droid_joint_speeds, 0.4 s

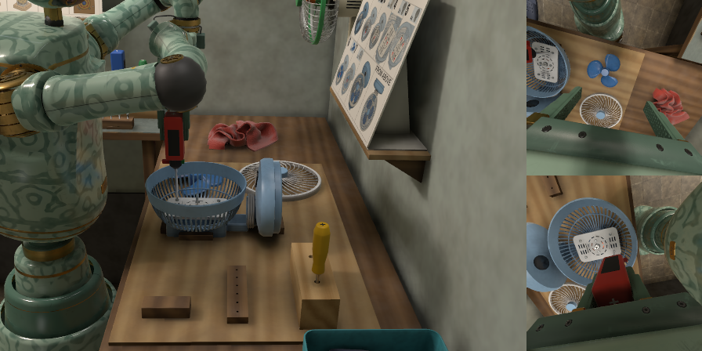R joints 112 20 -87 123 139 -109 49, 332 -34 240, 1 0 -100, -100 1 -1, 42. L joints 131 55 -95 129 -101 116 -144, 350 211 310, 1 0 -100, 0 100 0, 110. Torso joints 296. Base. Camera 449 -1219 700, 7 90 -43, 100 -6 4

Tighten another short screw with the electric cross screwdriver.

[0.00, 0.00, 0.00, 0.01, 0.00, 0.00, 0.00, 0.71, 0.00, 0.00, 0.00, 0.00, 0.00, 0.00, 0.00, 0.00, 0.000, 0.000, 0.000, 0.000]
